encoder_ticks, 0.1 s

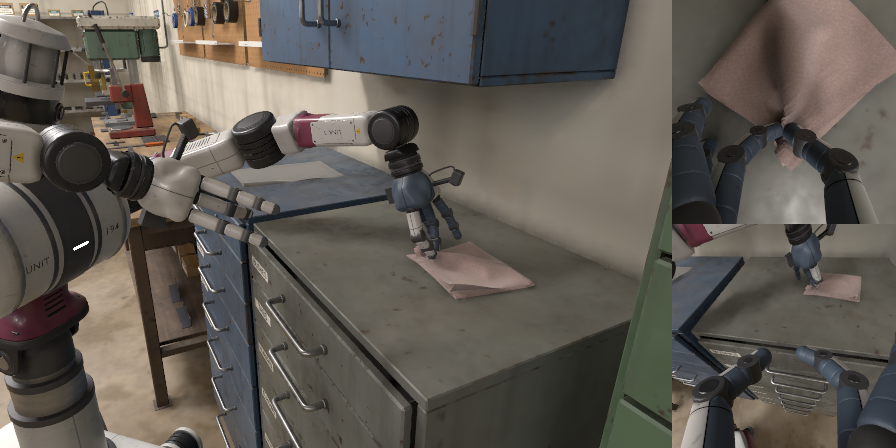R joints 163 37 49 120 -44 -13 89, 518 -3 1250, 47 75 -47, 85 -53 0, 24, tips 0 -22 145, 23 103 129, 0 20 147, -23 103 129. L joints 120 19 69 40 111 76 -83, 788 230 1122, 37 -9 -93, -22 -98 1, 0, tips 0 8 145, 23 -78 145, 0 -7 148, -23 -80 144. Torso joints 185. Camera 875 -611 1489, -29 89 -36, 95 31 0
3898,2471,2600,3415,1547,1895,3063,24,0,-22,145,23,103,129,0,20,147,-23,103,129,3413,2266,2837,2509,3313,2908,1099,0,0,8,145,23,-78,145,0,-7,148,-23,-80,144,185

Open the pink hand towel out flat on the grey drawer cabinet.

3898,2471,2601,3415,1547,1894,3063,25,0,-22,145,23,103,128,0,21,147,-23,103,128,3412,2267,2838,2508,3315,2907,1099,0,0,-24,123,23,-78,145,0,40,109,-23,-78,145,185
